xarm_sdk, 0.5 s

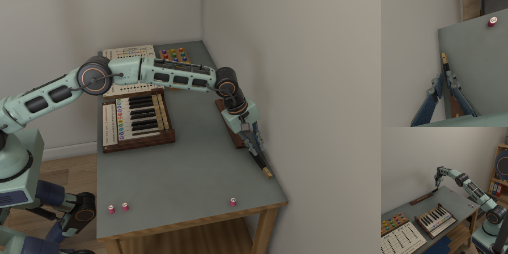R 822 -95 88, 41 -9 -91, -91 -18 -39, 15. Base. Camera 458 -790 839, 15 74 -66, 98 -21 -1
arm.set_servo_cartesian([821.7, -95.5, 87.5, -157.0, -9.1, -82.6])
arm.set_gripper_position(90)
base.move(0.0, 0.0, 0.0)

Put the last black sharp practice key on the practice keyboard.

arm.set_servo_cartesian([835.5, -104.6, 71.1, -154.8, -8.6, -85.4])
base.move(0.0, 0.1, 0.0)
